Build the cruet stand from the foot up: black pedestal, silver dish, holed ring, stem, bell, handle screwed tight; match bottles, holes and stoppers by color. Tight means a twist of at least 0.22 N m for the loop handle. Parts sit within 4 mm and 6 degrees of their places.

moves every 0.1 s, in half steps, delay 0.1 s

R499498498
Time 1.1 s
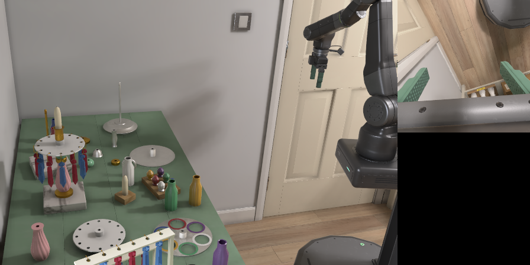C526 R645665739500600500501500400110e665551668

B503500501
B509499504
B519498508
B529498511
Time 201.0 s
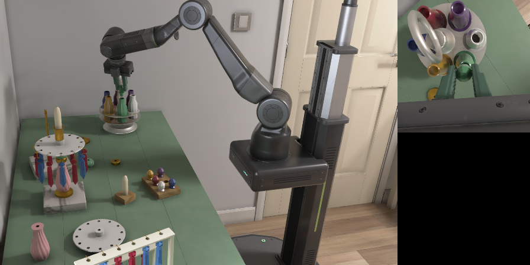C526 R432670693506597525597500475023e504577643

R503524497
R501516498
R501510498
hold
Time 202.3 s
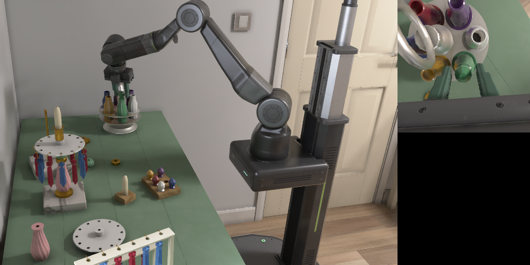C526 R432676693506597525597500475037e503578643

R501490498
R503482495
R506474484
R511470468498500501500
R522468446496500501500
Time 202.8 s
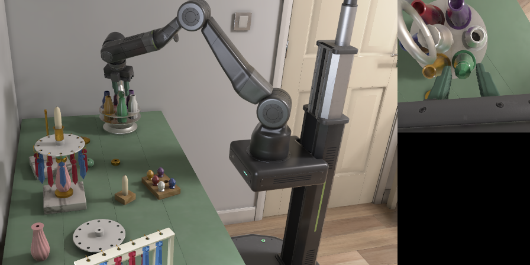C526 R432672690506597525597500475037e506576641

R532472424496498501500
R542482402494498502500
R548492386492498502500
R552496380490498501500
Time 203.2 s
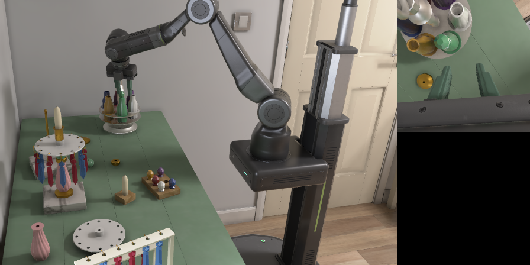C526 R439667673505598521597500476037e515566632

R552498378490498501500
R552498378490498503500
R553500376490498503500
R552508378490498501500
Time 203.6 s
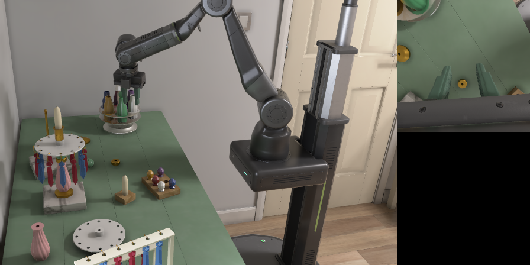C526 R450667646503599515597501477037e526558621

R549518383492498500500
R546534388492498500500
R547546390490498501500
R546558395490498501500
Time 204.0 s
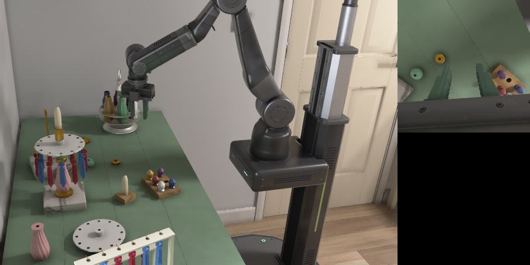C526 R460673621502600509598500479037e531556613

R544566400490498503500
R538570410490498503500
R533568421492498500500
R524558441494498500500
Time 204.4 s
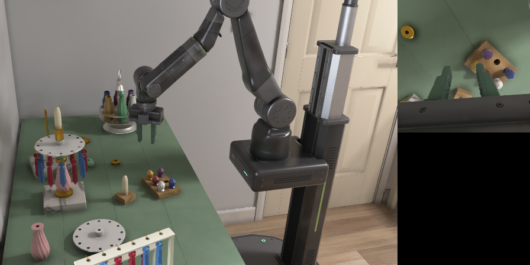C526 R469687600500600503598500480037e528559603

R517548459
R511532480496500501500
R507518494
R504508501
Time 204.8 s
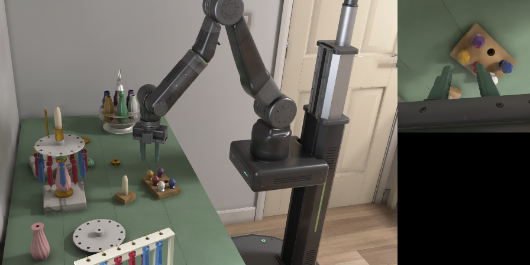C526 R472697593500600500598500481037e525562599

hold
R500498500
R500498500
hold
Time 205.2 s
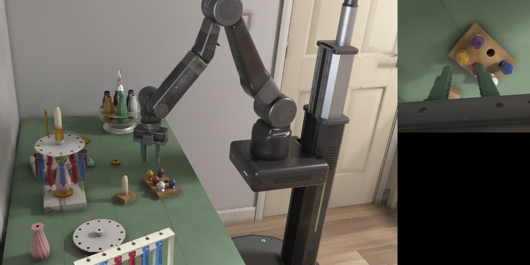C526 R472697593500600500598500481037e525563599

hold
hold
R501500504
hold
hold
